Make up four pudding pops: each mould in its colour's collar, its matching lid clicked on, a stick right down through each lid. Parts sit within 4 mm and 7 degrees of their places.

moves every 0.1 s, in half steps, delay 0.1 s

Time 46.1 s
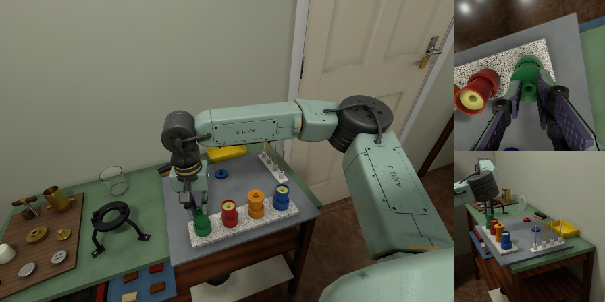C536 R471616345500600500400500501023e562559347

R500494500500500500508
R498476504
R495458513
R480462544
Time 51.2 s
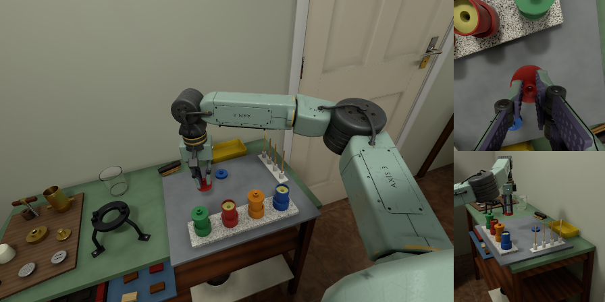C536 R474613370500600501400500501015e560561348

R567480428
R563486433
R550498447
R532510466
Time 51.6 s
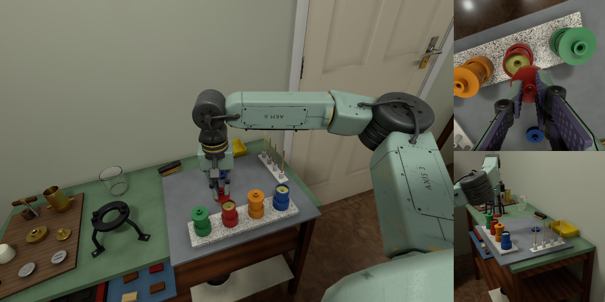C536 R488610355500600501400500501015e576557343

R517510481
hold
hold
hold
R500510500
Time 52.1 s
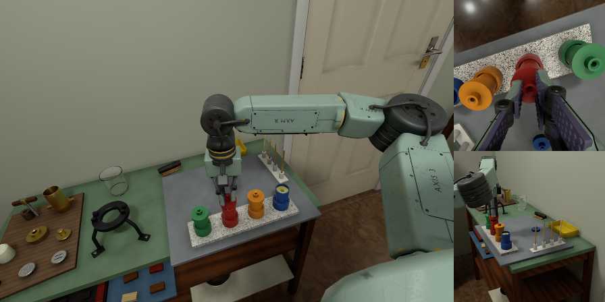C536 R491611352500600500400500501015e581558342

R499516502
R499518502
R500514500
R500512500
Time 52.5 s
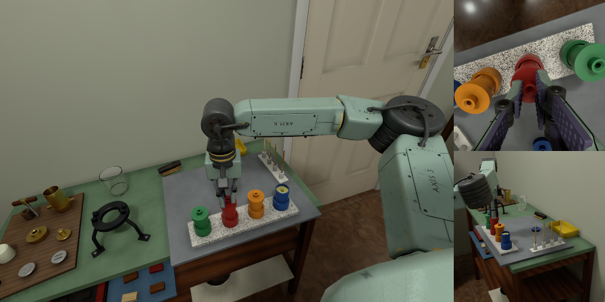C536 R491614352500600500400500501015e581559342

R500512500
R500516500
R500522500
R500526500
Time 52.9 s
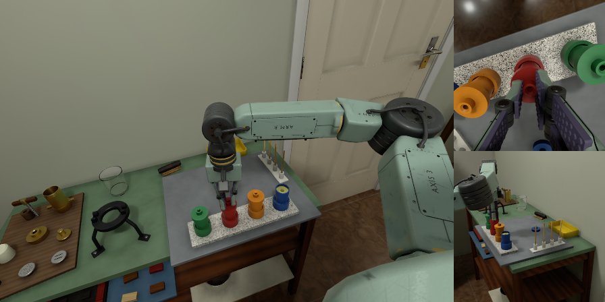C536 R491616352500600500400500501015e581560343

R500532500
hold
hold
R500516500
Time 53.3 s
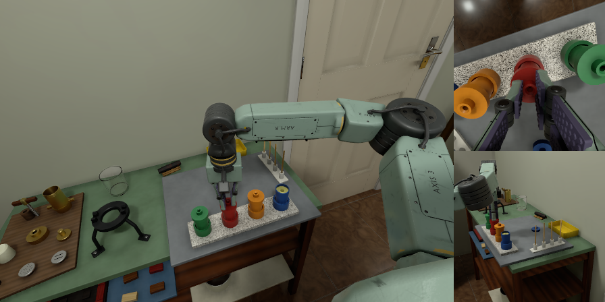C536 R491616352500600501400500501015e581560343

R500502500498500499510
R500498500
hold
hold
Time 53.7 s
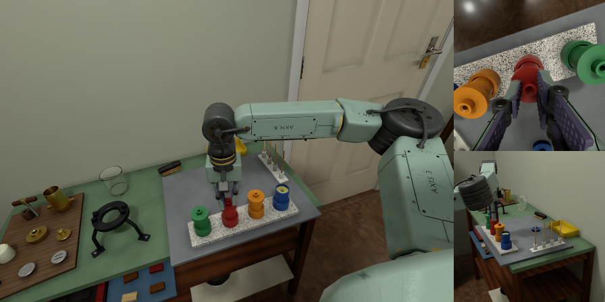C536 R491616352500600500400500501023e581560342

R499496502500500500508
R500480506
R498464514
R492472544
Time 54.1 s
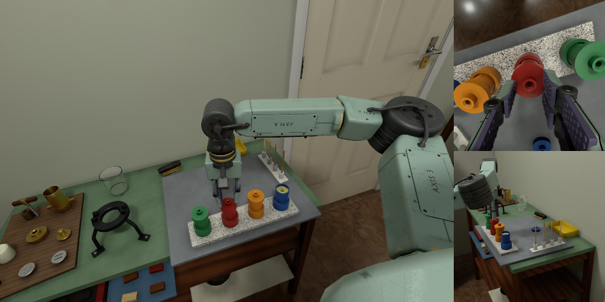C536 R491613353500600500400500501033e581559342

R487492577
R487514594
R487526594
R486534592
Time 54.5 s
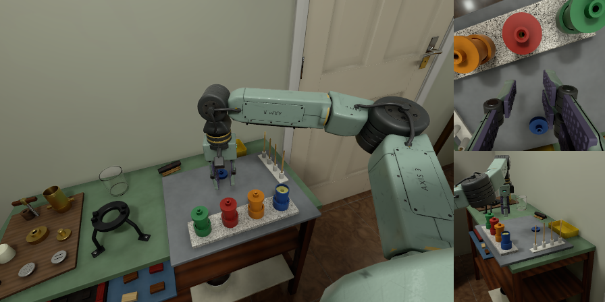C536 R489612369500600499400500501033e576560344

R486538592
R486542592
R487542590
R487542588
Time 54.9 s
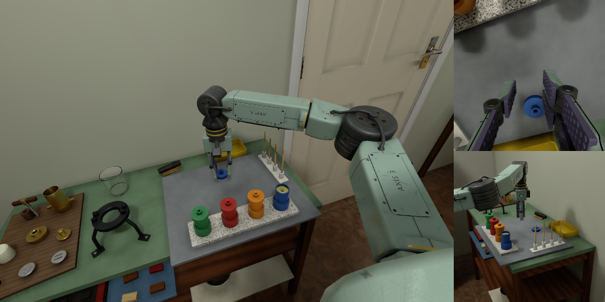C536 R486620389500600499400500501033e567565348

R486542585
R489538567
R492530544
R498516521
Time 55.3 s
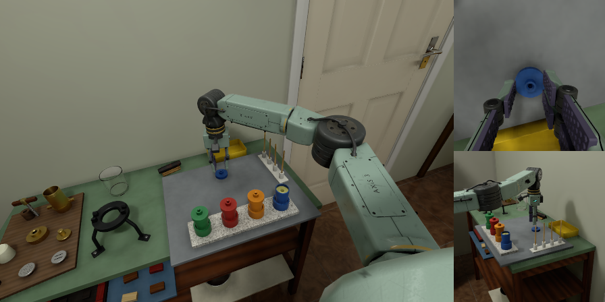C536 R483629405500600499400500501033e555571350

R500506506
hold
hold
R498514499
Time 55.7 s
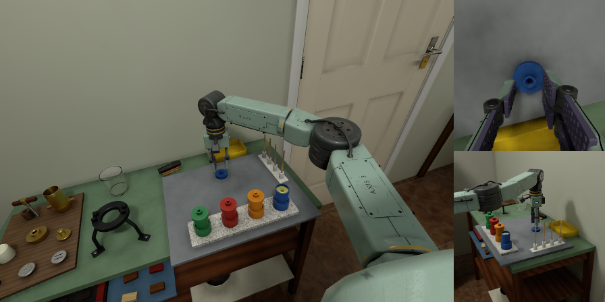C536 R483630407500600500400500501033e553572350

R497526501
R499530502
R500526500
hold
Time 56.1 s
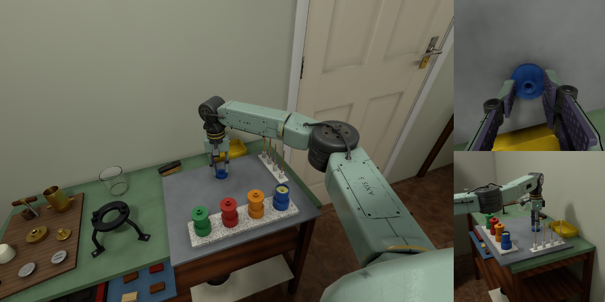C536 R483635407500600500400500501033e553575351

R500504500
R500500500
R500500500500500500477
R500502500
hold
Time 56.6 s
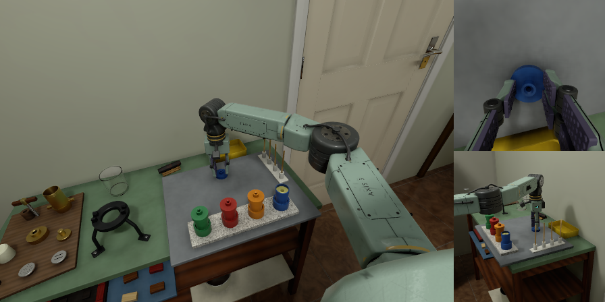C536 R483636407500600500400500501032e554575351

hold
hold
hold
hold
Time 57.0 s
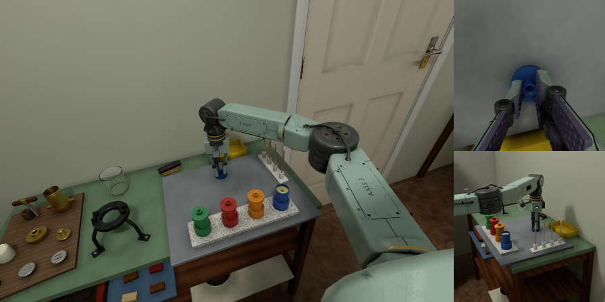C536 R483636407500600500400500501015e554576351

R500500500500500500494
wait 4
R503480497
R510458491
R527446477
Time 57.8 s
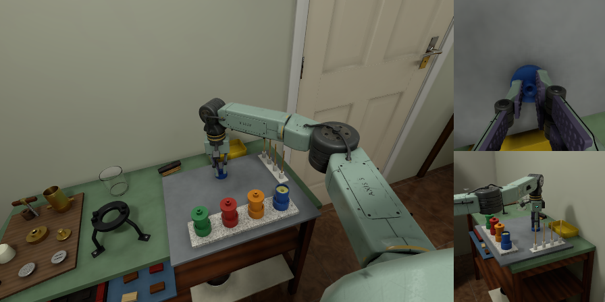C536 R483635407500600500400500501015e554575350

R547442461
R561446447
R567456443
R570464440
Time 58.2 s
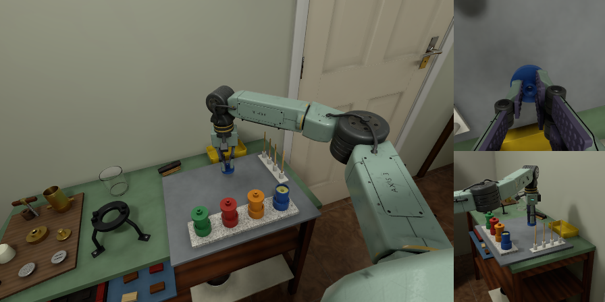C536 R492623399500600501400500501015e567568348

R571468439
R571472439
R572472437
R574474437
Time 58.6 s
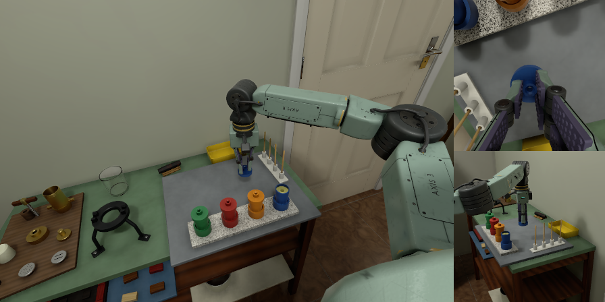C536 R507616386500600501400500501015e586563341

R574476437
R572482437
R568488440
R554500453
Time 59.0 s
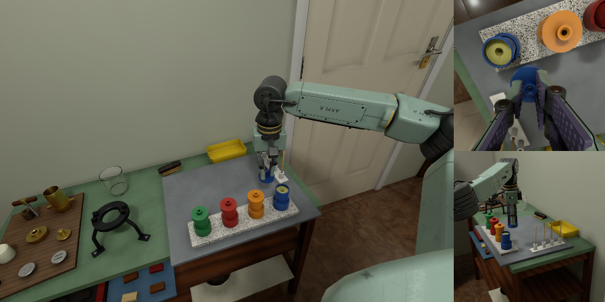C536 R523610372500600501400500501015e603561330

R534510471
R517510485
hold
hold
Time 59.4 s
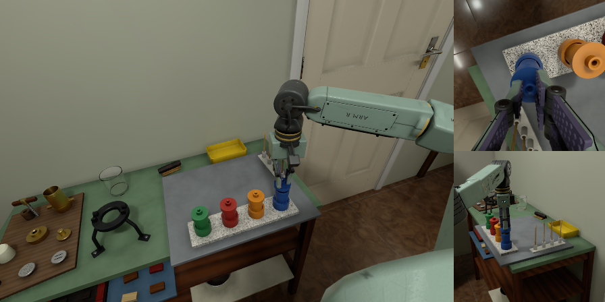C536 R532611364500600501400500501015e612561323

hold
R500508500
R500516500
R502516501
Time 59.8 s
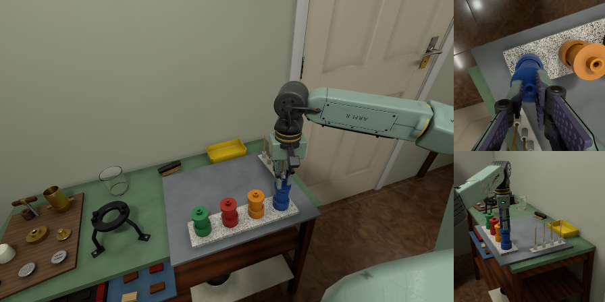C536 R532612364500600500400500501015e612562323

R502514501
R500512500
R500512500
R500516500
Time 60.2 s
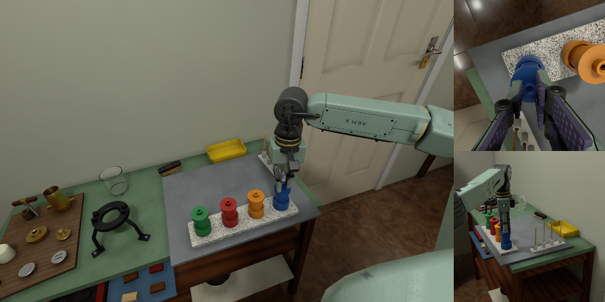C536 R532616364500600500400500501015e612563323

R500520500
R500526500
R499530502
R499532502
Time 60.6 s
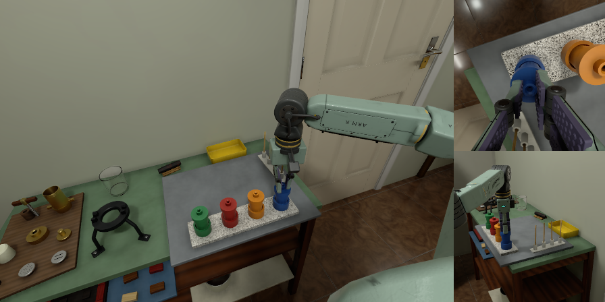C536 R532616364500600501400500501015e612564324

hold
hold
R500514500
R500500500498500499510
R500498500
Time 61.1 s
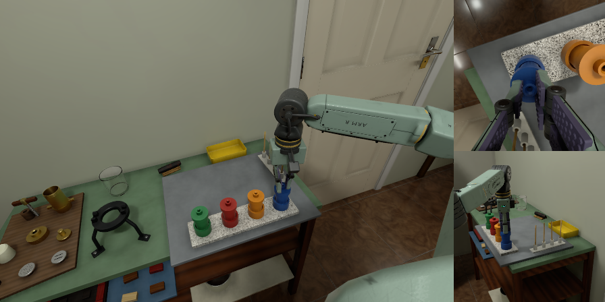C536 R532616364500600500400500501015e612564324

hold
R500498500
R499496502500500500508
R500480504
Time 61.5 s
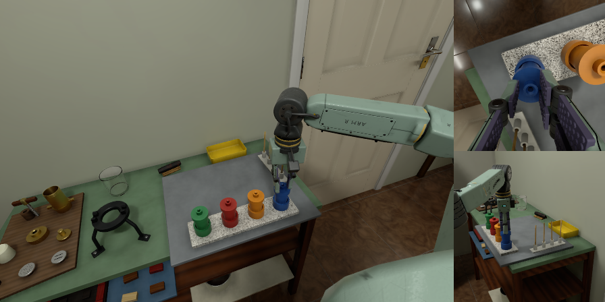C536 R532616364500600500400500501026e612564324

R502464512504500500500
R507456535513500499500
R513458562522500500500
R517466579526500500500
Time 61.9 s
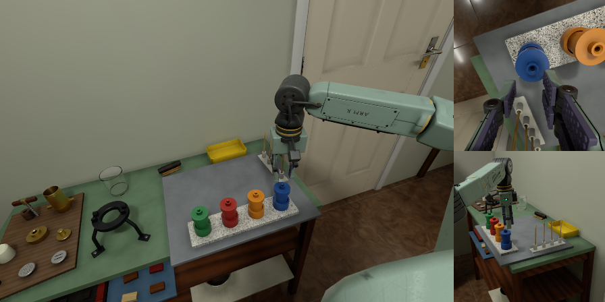C536 R533608370500600507400500501033e611560323

R520474586528500501489
R519482590528500501500
R519492584526500500500
R514508560520500500500
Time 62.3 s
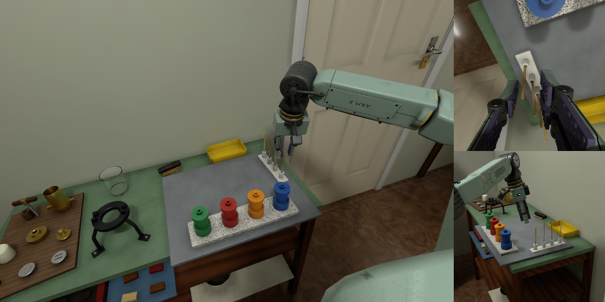C536 R537602389500596526400500501023e611559323

R509518536513500499500
R503514519
hold
hold
